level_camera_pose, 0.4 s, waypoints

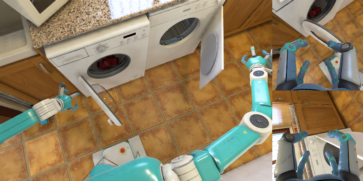R 644 828 471, 35 41 84, -77 64 2, 66, tips 0 -40 123, 39 0 123, 0 39 123, -39 0 123. L -332 849 228, 11 89 45, 83 -33 44, 66, tips 0 39 123, 39 0 123, 0 -40 123, -40 0 123. Camera 1701, 0 95 30, 100 0 0
R661707368535541584423564502066t500500500i500500500m500500500r500500500 L417712307511589545583467544066t500500500i500500500m500500500r500500500

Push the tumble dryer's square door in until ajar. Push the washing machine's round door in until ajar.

R661732367536541584423564502066t500501500 L417737307511589545583467544066i501500500
